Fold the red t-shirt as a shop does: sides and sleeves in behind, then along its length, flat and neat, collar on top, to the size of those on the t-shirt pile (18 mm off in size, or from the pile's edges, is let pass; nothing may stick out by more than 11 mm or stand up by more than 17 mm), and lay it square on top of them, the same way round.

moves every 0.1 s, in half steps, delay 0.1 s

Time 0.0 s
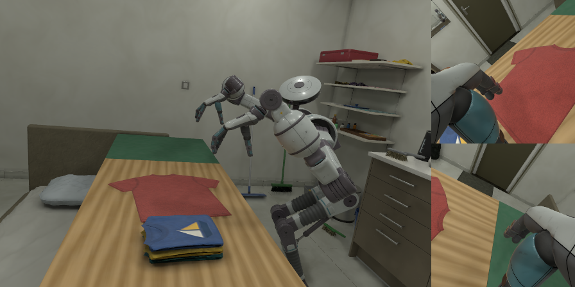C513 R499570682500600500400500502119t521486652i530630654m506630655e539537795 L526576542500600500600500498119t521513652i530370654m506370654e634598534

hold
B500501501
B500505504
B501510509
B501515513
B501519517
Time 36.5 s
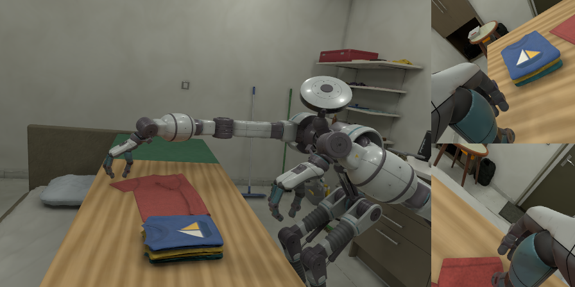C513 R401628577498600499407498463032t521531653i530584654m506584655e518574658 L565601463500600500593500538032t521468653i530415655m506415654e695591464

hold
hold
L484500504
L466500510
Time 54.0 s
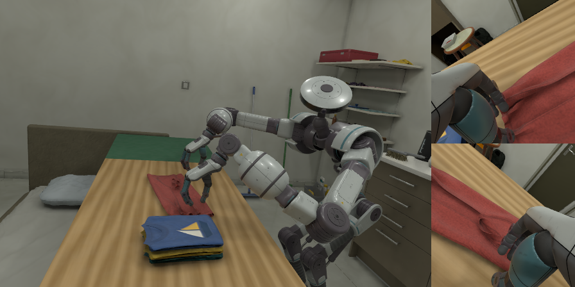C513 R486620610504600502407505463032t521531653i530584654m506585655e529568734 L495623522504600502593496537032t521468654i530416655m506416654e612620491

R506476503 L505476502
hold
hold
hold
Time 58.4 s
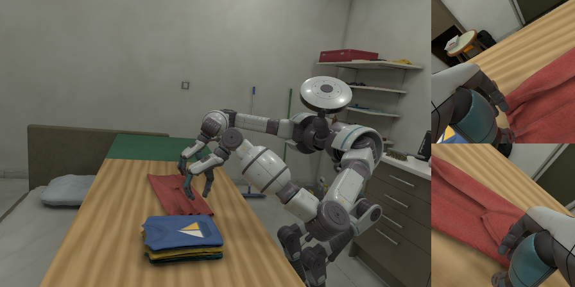C513 R484628607513599505408514463032t521531653i530584654m506585655e526570728 L496618522503600501593497537032t521468654i530416655m506416654e612617491

B501490505
B502487507
B502484509
B503481512
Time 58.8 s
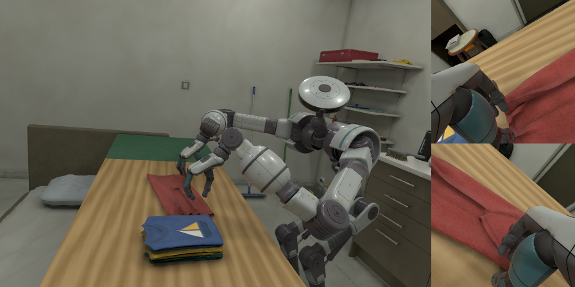C513 R483628608513599505409514462032t521531653i530584654m506585655e523570729 L496618523503600501592497539032t521468654i530416655m506416654e612617493

B503478513
B503475515
B504472516
B504470518
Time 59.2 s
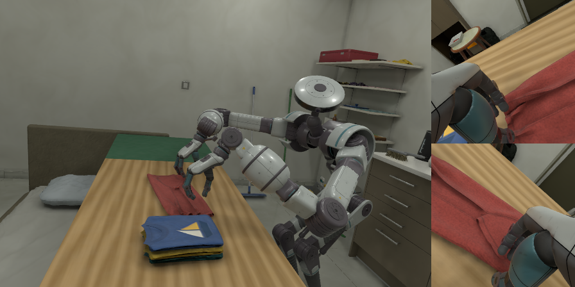C513 R479628608513599506410514458032t521531653i530584654m506585655e516570731 L496618524503600501590497543032t521468654i530416655m506416654e613617498

B505468519
B505466520
B505464521
B505462522
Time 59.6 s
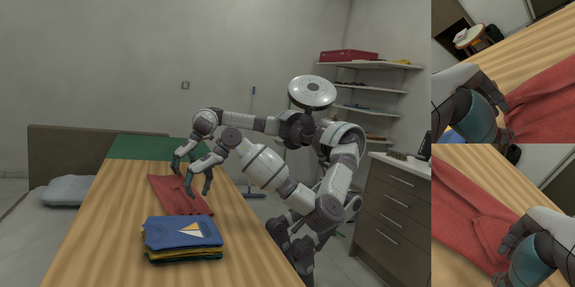C513 R474628609513599507413514453032t521531653i530584654m506585655e504570734 L496618525503600501588497547032t521468654i530416655m506416654e614617506

B506461523
B506460524
B506459524
B506459524
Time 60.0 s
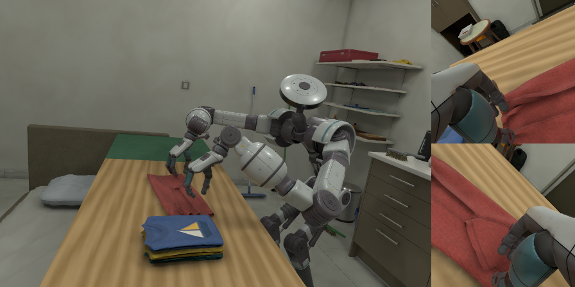C513 R468628609512599507416514448032t521531653i530584654m506585655e490570736 L495618528503600502585497553032t521468654i530416655m506416654e615617516

B506458524
B506458525
B506458525
B506459525
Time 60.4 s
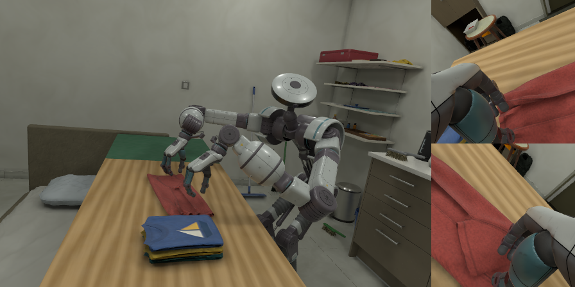C513 R462628610512599508420514442032t521531653i530584654m506585655e475570737 L495618530503600502581497559032t521468654i530416655m506416654e614617527

B506460524
B506461523
B506462522
B505463521
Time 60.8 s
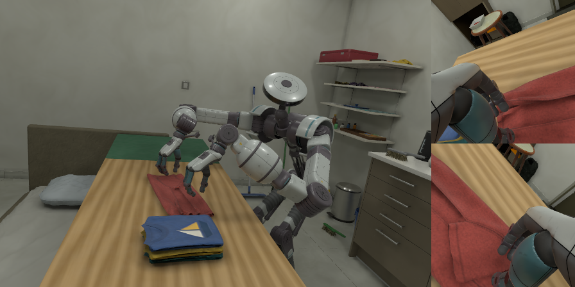C513 R456628609511599509424514436032t521531653i530584654m506585655e460570737 L494618532503600502576497564032t521468654i530416655m506416654e614617537

B505465521
B505467520
R502500499 B504469518
B504471517
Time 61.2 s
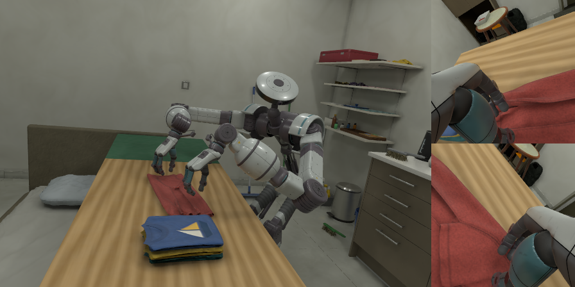C513 R451628609510599510428514432032t521531653i530584654m506585655e447570737 L493618534502600502573497569032t521468654i530416655m506416654e612617546

B503474515
B503477514
B503480512
B503483510
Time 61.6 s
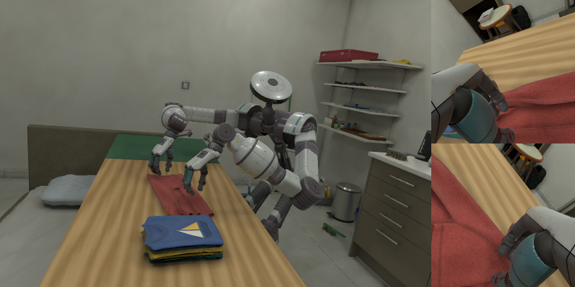C513 R447628608510599510431514429032t521531653i530584654m506585655e437570736 L493618535502600502570497572032t521468654i530416655m506416654e611617552

B502486508
B501489507
B501492505
B501495503
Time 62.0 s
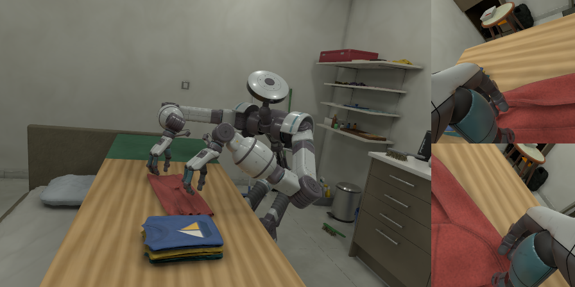C513 R445628607510599510433514428032t521531653i530584654m506585655e432570735 L492618536502600502568497573032t521468654i530416655m506416654e610617556

hold
hold
hold
hold
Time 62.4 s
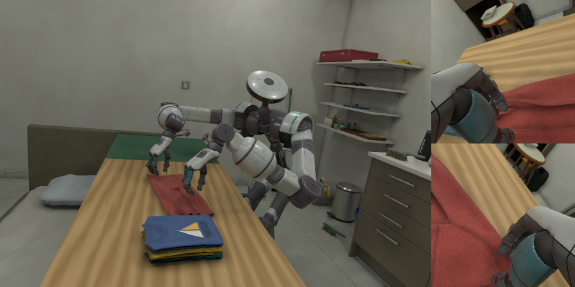C513 R445628607510599510433514427032t521531653i530584654m506585655e431570735 L492618535502600502568497574032t521468654i530416655m506416654e610617557

hold
hold
R501496493500492500500t500498500i500502500m500502500 L504500500500498500500t500501499i500498499m500499500
R500490484498486501500 L507500501500494500500t500502499m500498500
R501486477498480501500 L511500499500492500500t500502500i500498500
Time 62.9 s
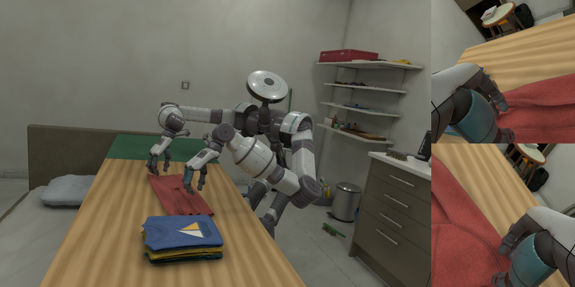C513 R445628607510599511434514426033t521531653i530585654m506585655e431570735 L492618536502600502567497574033t521469653i530416655m506415654e610617557

R500486475497478502500 L511500499500490500500
R500486472497476502500 L512500498500490500500
R502486471497474502500 L512502500500488500500
R504484466497470502500 L513502499500488500500
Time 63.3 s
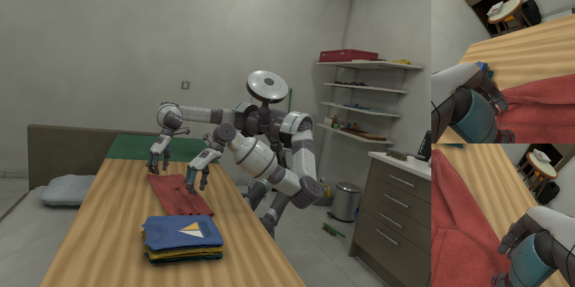C513 R445625602507599510446512417036t521530653i530586654m506586655e431570732 L495618535502600502562497578037t521471653i530413655m506414654e611618557

R504484463496468500500e502494478 L515502498500486500500
R505484460496466500500 L517500497500486500500
R506484458497464502500 L515500498500486500500
R506486453497464502500 L515500498500484500500
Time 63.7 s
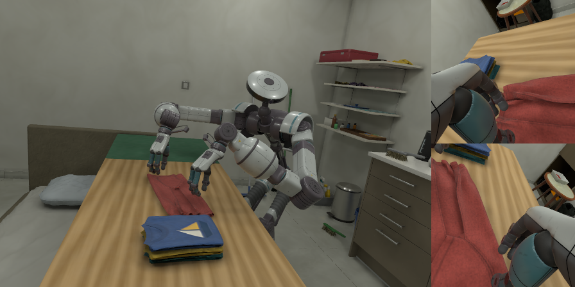C513 R446622594504600509466510406036t521530653i530586654m506586655e431570728 L498618535501600503555497584037t521471653i530414655m506414654e612619557

R506488450497462502500 L514502497499484498500
R507492448496464500500 L514504497499484498500
R511492446496464500500 L514502497498484501500
R512494445496466500500e509506447 L512502498498482501500
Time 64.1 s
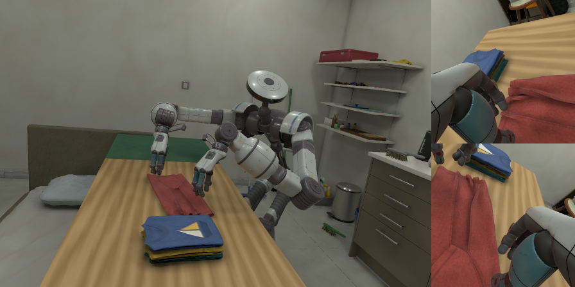C513 R447619584501600507492507401036t521530653i530586654m506586655e432571720 L501619534502600502545497589037t521471653i530414655m506414654e613619557

R513494442497466499500e511504443 L513502495500482500500
R517494440497466499500e515506437 L511504496500482500500
R517494437497464499500e518512435 L510504494500482500500
R519494436496464500500e521514428 L509506495500482500500
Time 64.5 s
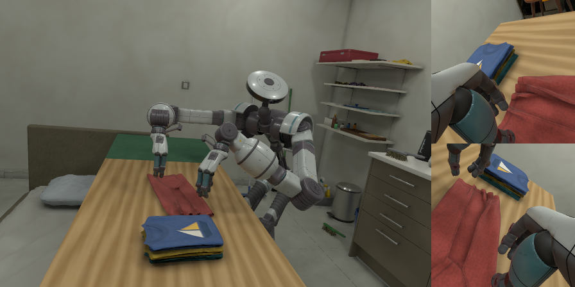C513 R450618572500600505517505402036t521530653i530586654m506586655e435572707 L504619534500600502533498594037t521471653i530414655m506414654e613620557

R521498435497466499500e526514423 L510506497499482498500
R524500433497466499500e531512420 L507504496499482498500
R525500431497468499500e536510413 L507504496500484500500
R526498425496476500500e539506418 L506506494500484500500
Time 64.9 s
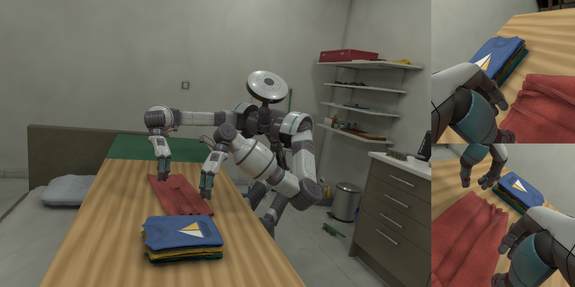C513 R455617559499600503541503409036t521530653i530586654m506586655e440575692 L505620533500600502521498598037t521471653i530414655m506414654e611621558

R530504423497486499500e542502416 L504508495500486500500
R534506418498492501500 L502508495500488500500
R536508417498496501500 L503512494497490499500
R539512418498496501500 L502516492497490499500e503496498
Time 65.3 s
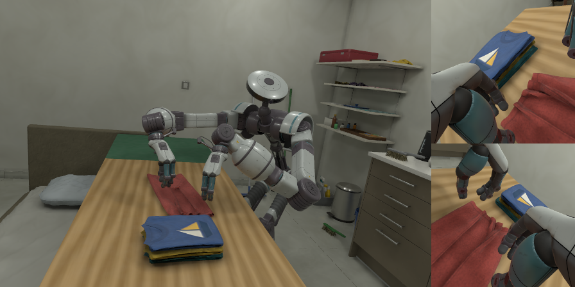C513 R461618543500600502552501415036t521529653i530586654m506586655e449576674 L506621532500600502510498599037t521471653i530414655m506414654e610621559

R536514422 L502516492498490501500e506492494
R533518428498498501500 L502514492500490500500e504494495
R531518437498498501500 L502516495500492500500e502498499
R526520448498498501500 L501512493500494500500e502498499
